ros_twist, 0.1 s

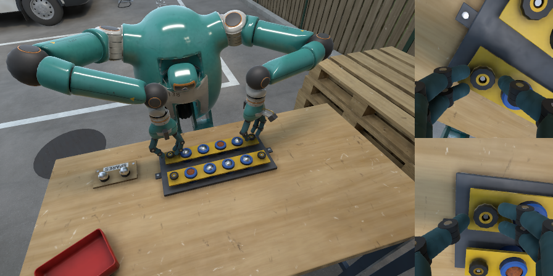R 368 -108 913, 0 0 -100, -17 99 0, 31, tips 0 -25 146, 12 24 146, -12 24 146. L 367 203 912, 0 0 -100, 51 -86 0, 31, tips 0 25 146, 12 -23 146, -12 -23 146. Base. Camera 923 -73 1493, -70 14 -70, 24 97 -5

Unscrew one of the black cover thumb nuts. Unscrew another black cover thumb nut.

right_twist: {linear: {x: -0.007, y: 0.002, z: -0.001}, angular: {x: 0.00, y: -0.04, z: -2.25}}
right_gripper: {position: 0.032}
right_thumb: {thumb_x: 0.000, thumb_y: 0.000, thumb_z: 0.000}
right_index: {index_x: 0.000, index_y: 0.000, index_z: 0.000}
right_middle: {middle_x: 0.000, middle_y: 0.000, middle_z: 0.000}
left_twist: {linear: {x: -0.006, y: -0.001, z: 0.004}, angular: {x: 0.00, y: 0.00, z: -2.20}}
left_gripper: {position: 0.031}
left_thumb: {thumb_x: 0.000, thumb_y: 0.000, thumb_z: 0.000}
left_index: {index_x: 0.000, index_y: 0.000, index_z: 0.000}
left_middle: {middle_x: 0.000, middle_y: 0.000, middle_z: 0.000}
cmd_vel: {linear: {x: 0.000, y: 0.000}, angular: {z: 0.00}}
